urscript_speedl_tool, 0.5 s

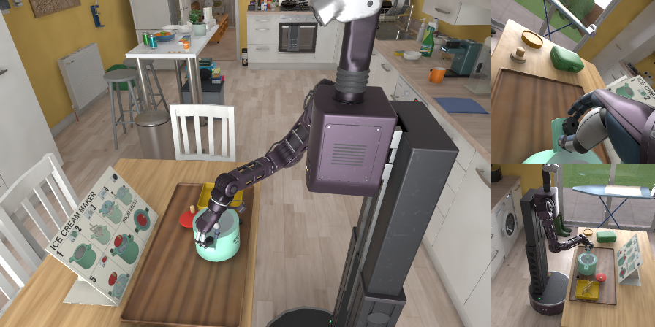R -134 802 733, 0 100 2, -73 1 -68, 35, tips 13 15 105, 20 63 106, 5 63 105, -8 35 51, -18 33 47. Base. Camera 956, -1 56 83, 100 2 0

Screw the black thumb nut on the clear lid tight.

speedl(in_tool([-0.001, 0.000, 0.001, 0.00, 0.00, -2.10]), a=5)
rq_move(144)
set_thumb([0.000, 0.000, 0.000])
set_index([0.000, 0.000, 0.000])
set_middle([0.000, 0.000, 0.000])
set_ring([0.000, -0.002, 0.006])
set_little([0.002, -0.003, 0.007])
set_base([0.000, 0.000, 0.000])
